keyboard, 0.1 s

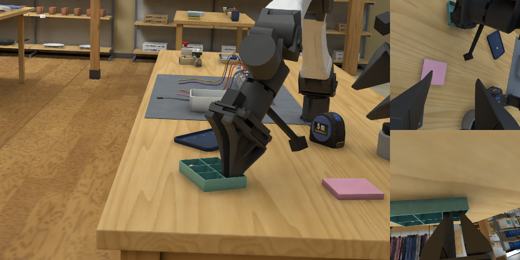R 75 326 974, -46 80 -38, 63 0 -77, 12. L 275 183 959, -54 79 29, -11 -42 90, 75. Camera 341, 1 25 97, 100 -5 0

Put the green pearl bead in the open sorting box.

R> r4 w1 z9
